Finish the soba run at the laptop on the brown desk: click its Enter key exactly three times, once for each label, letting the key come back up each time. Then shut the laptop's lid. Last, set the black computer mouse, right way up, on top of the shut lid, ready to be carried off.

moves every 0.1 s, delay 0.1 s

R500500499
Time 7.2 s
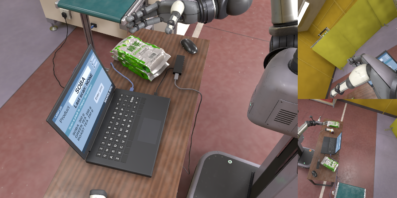C552 R503585363440500420422523558080t513490603i518589604m503590605r489590602e589581444

Rt506503501i500503499m500501500
Rt531522501i501508497m500508499r500503499
Rt548548489i503521488m500521494r499511496
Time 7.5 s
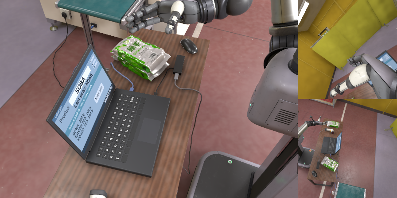C552 R503585363440500420422523558080t514490604i518590604m503590605r489590602e589581444

Rt542569472i504526481m500528489r497523487
Rt509574461i504522481m500525486r496526483
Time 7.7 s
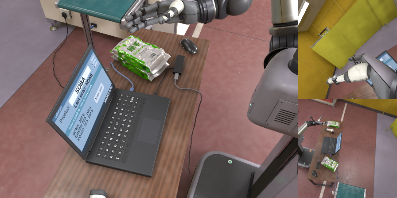C552 R503585362440500420422523558076t543509604i519598600m503599604r489594601e589581444

Rt488553469i502512488m500518487
Ri501504496m501508493
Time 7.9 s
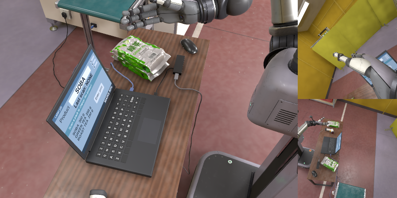C552 R503585362440500420422523558045t568558579i521614589m503618595r487612591e589581444

Rt490508496i499500500m500501499r500503497
Rt495495505i494480515m500477514r500492507
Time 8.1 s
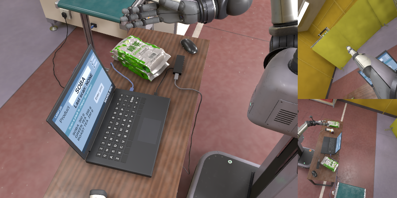C552 R503585363440500420422523558026t554583564i522617586m503627588r485620584e589581444

Rt493482510i492451522m500438513r502454518
Rt485470509i494434516m501418483r505422498
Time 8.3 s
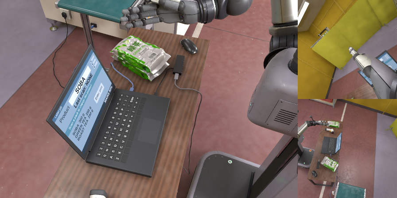C552 R503585363440500420422523558020t550584566i520612590m503620594r486619585e589581444

Rt475463500i498448505m502438460r506428464
Rt477469496m501473462r504461458
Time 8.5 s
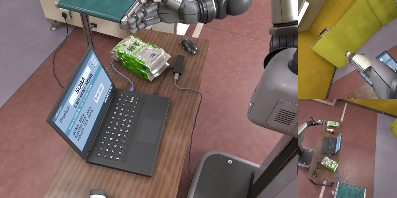C552 R503585363440500420422523558000t542569574i514572608m504563600r488572601e589581444

Rt484480494i500491498m501495482
Rt493493497i500496499r500499493
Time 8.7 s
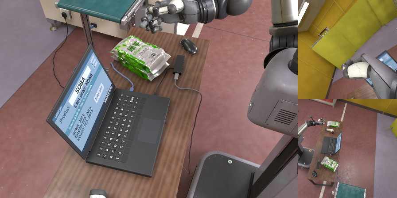C552 R503585362440500420422523558000t526546572i514547607m505537568r491534566e589581444

Rt496498498i500496499r500500495
R499506503502501499500t499499499i500497499
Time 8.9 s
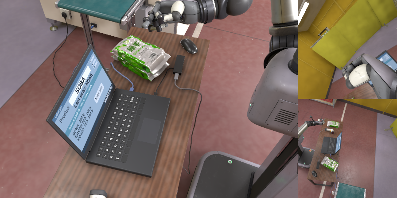C552 R503585363440500420422523558000t520539569i514544606m505537563r492533559e589581444

R499516509505502498500t499499499
R498530517509504496500t499499499
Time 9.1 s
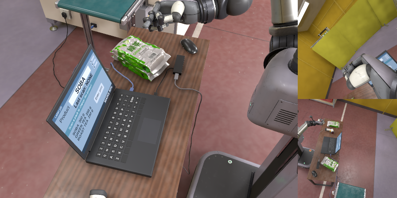C552 R503585363440500420422523558000t519538568i514542605m505537563r492533556e589581444

R498543524512505495500
R497553530515507494500
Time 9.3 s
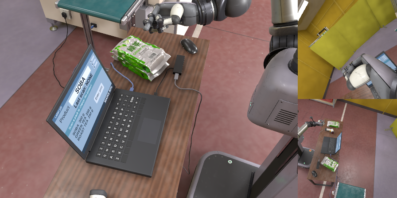C552 R503589365439504421423521561000t518538568i514541605m505537563r492533556e590582445

R497559532517507493500
R496562534518508493500
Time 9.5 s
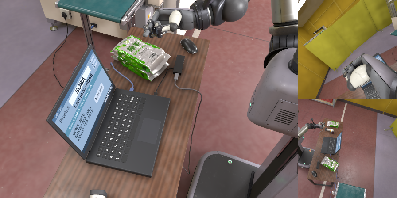C552 R502597370436512424426519565000t518537567i514541605m505537563r492533555e591583447

R496563534518507492500
R496563534518508492500
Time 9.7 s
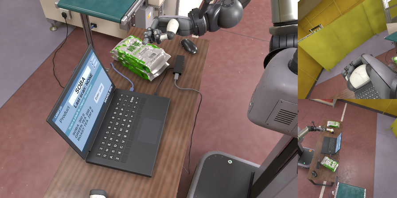C552 R502608376434522428430515569000t518537567i514541605m505537563r492533555e591584449

R496563534517508492500
R497563534517508492500
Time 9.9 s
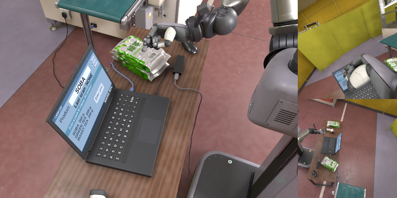C552 R501618382432532434433510574000t518537567i514541605m505537563r492533555e590585450

R497563533518508492500
R496563533518508492500
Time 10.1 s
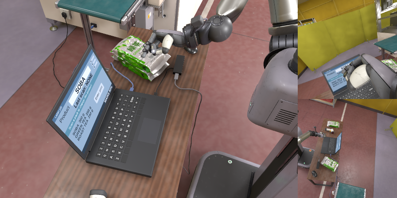C552 R500629387431540440437506577000t518537567i514541605m505537563r492533555e588586450

R496563533518508493500
R496563533518508493500e469513496
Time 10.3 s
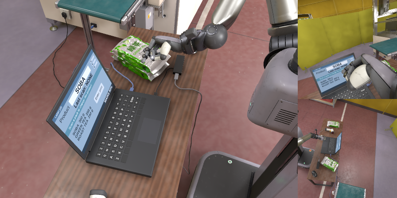C552 R499640393430549448440500580000t518537567i514541605m505537563r492533555e585587449

R496563534518508493500
R495563532518508492500
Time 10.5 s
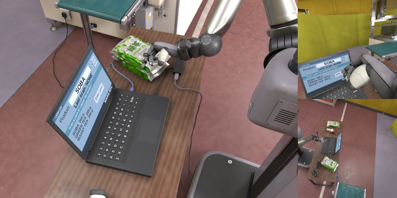C552 R499650399430557456444494583000t518537567i514541605m505537563r492533555e580588449

R494563530518508492500
R491563525518508493500
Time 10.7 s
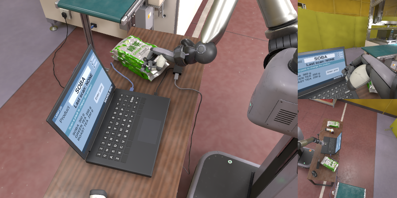C552 R498661405431563466447488584000t518537567i514541605m505537563r492533555e574591447

R487563520517507493500
R483561513517507493500
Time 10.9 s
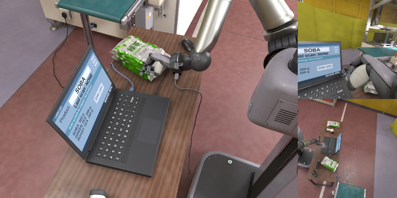C552 R497672410432569475450482585000t518537567i514541605m505537563r492533555e567595444

R480559507516507493500
R480551501514506494500
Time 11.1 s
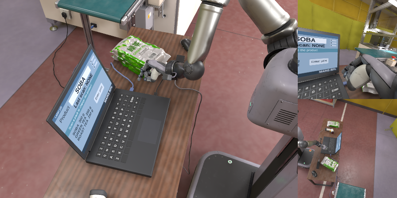C552 R494682413434574485453475585000t518537567i514541605m505537563r492533555e559600440

R482542498512505495500
R487527496508503497500
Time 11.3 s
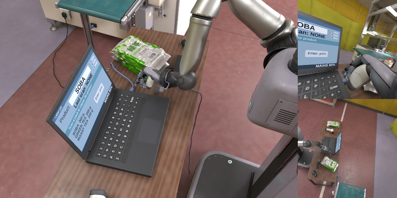C552 R491692414437577494455469584000t518537567i514541605m505537563r492533555e552606435

R493515497
hold
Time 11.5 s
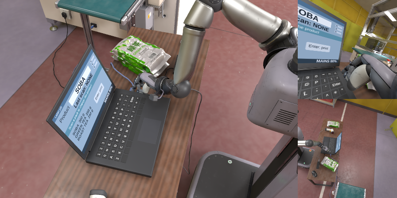C552 R488698414438579500456466583000t518537567i514541605m505537563r492533555e548611431

hold
R501499500
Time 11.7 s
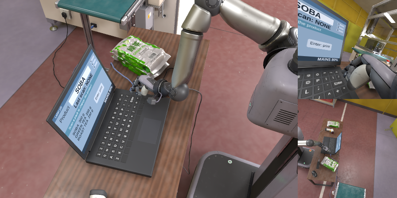C552 R487699414439579501456465583000t518537567i514541605m505537563r492533555e547613429

hold
R501501500
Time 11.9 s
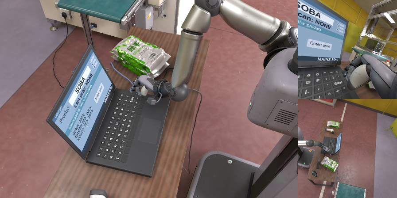C552 R487699414439579501456465583000t518537567i514541605m505537563r492533555e547613429

R500508501500501500500
R500517503
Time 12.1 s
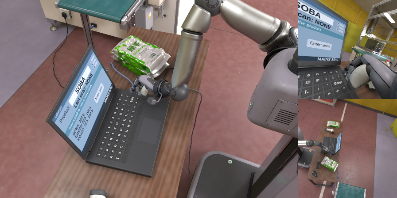C552 R487699414439579501456465583000t518537567i514541605m505537563r492533555e547613430

R500524504
R500525504500501500500
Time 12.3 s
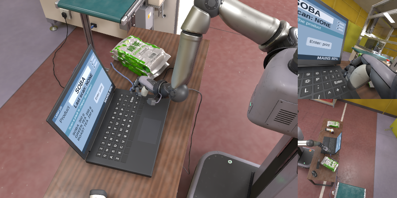C552 R487701414439579502457465583000t518537567i514541605m505537563r492533555e546614429

R501522502
R501516500
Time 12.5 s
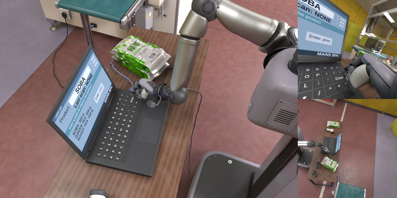C552 R487706415439579502457465583000t518537567i514541605m505537563r492533555e544618429

R501509500
Ri500499500
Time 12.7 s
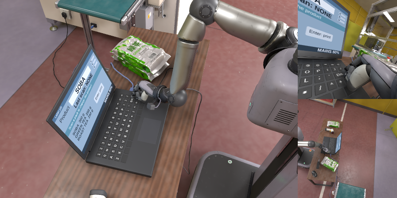C552 R487709415439579502458465584000t518537567i514541605m505537563r492533555e543621429

hold
R500502500
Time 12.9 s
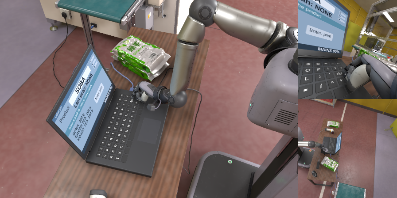C552 R487709415438579502458465583000t518537567i514541605m505537563r492533555e543621428

hold
hold
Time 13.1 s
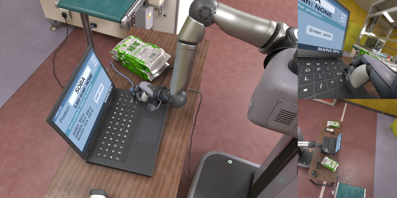C552 R487709415438579502458465583000t518537567i514540605m505537563r492533555e543621428

R500497500
R500490500
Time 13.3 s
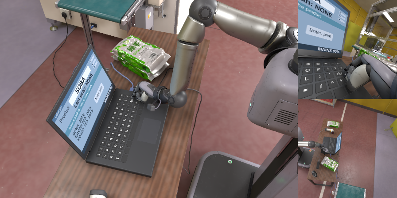C552 R487709415438579502458465583000t518537567i514540605m505537563r492533555e543621428

R500487500
R500488500
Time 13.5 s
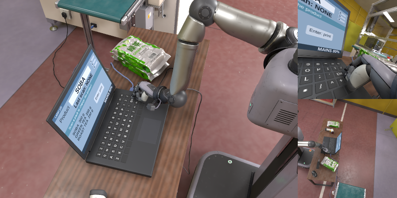C552 R487709415439579502458465583000t518537567i514540605m505537563r492533555e543620429

R501496499
R500503499
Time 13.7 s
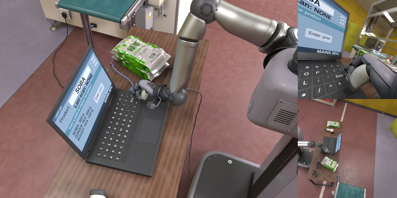C552 R487706415439579502458465583000t518537567i514540605m505537563r492533555e544619429

R500509499
R500510499
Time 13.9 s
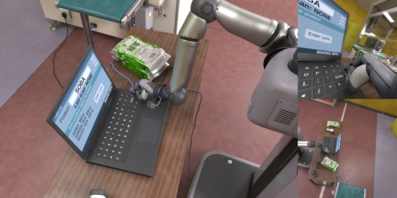C552 R487707415439579502458465583000t518537567i514540605m505537563r492533555e544619429

R501509500
hold
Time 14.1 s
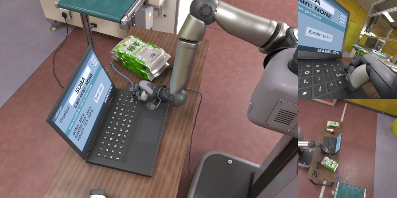C552 R487708415439579502458465584000t518537567i514540605m505537563r492533555e544620429

hold
Ri500501500
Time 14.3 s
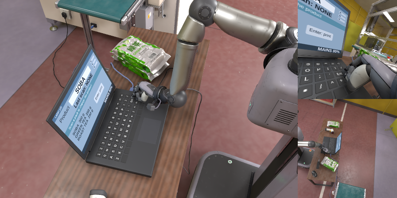C552 R487709415438579502458465583000t518537567i514540604m505537563r492533555e543621428

hold
hold
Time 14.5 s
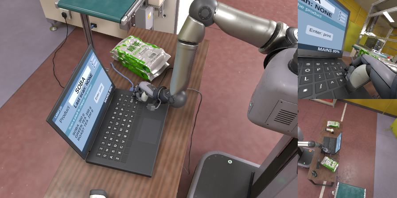C552 R487709415438579502458465583000t518537567i515540604m505537563r492533555e543621428

R500494499i500501500
R500487499
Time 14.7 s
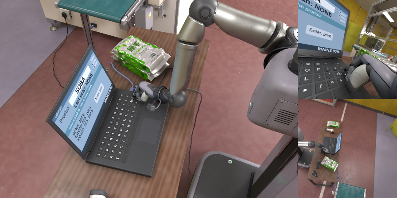C552 R487709415438579502458465583000t518537567i515539604m505537563r492533555e543621428

R500486499
Ri500501500
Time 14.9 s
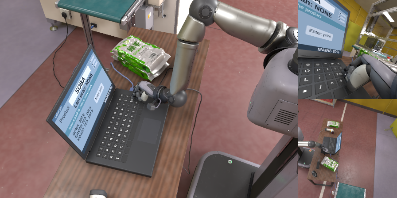C552 R487708415439579502458465583000t518537567i515538604m505537563r492533555e544620429

R501500500i499500500
R500506500i499500500
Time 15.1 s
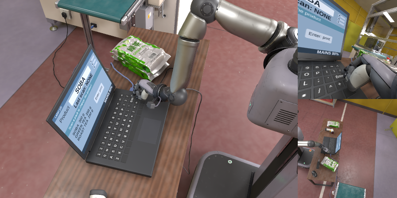C552 R487706415439579502458465583000t518537567i515538604m505537563r492533555e544618429

R500510500i500501501
R500510499i500502501
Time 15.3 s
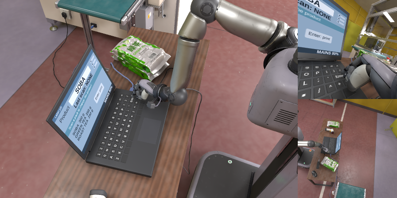C552 R487707415439579502458465584000t518537567i515538604m505537563r492533555e544619429

R501507499
R501504499
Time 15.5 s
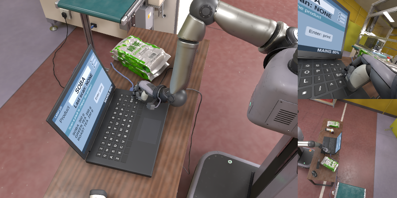C552 R487709415439579502458465584000t518537567i515539604m505537563r492533555e544620429

hold
hold
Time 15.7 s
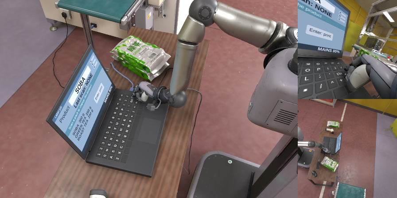C552 R487709415439579502458465583000t518537567i515540605m505537563r492533555e543621428

R500491500i499500500
R499479500
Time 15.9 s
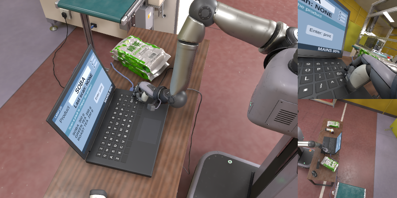C552 R487709415438579502458465583000t518537567i515540605m505537563r492533555e543621428

R494462499503497500500
R489451497506494500500
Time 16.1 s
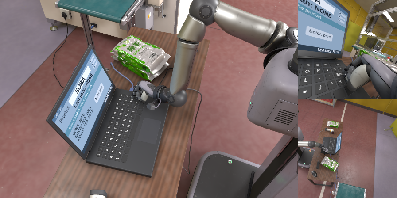C552 R487707415439579502458465583000t518537567i514540605m505537563r492533555e544619429

R481447495510490501500
R475447493513487501500
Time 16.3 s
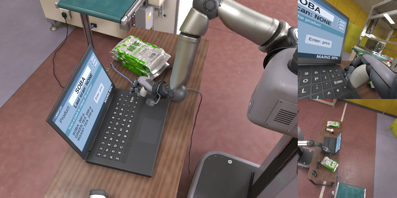C552 R486700415439579502456463582000t518537567i514540605m505537563r492533555e546613429

R470450493515485501500
R468451492516484500500
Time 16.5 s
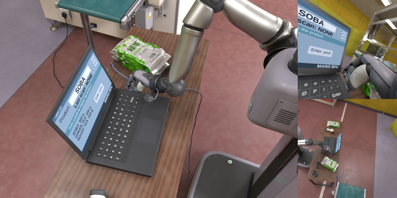C552 R482691414438578503451457576000t518537567i514540605m505537563r492533555e549608428

R468452492516483500500
R468451493516483500500
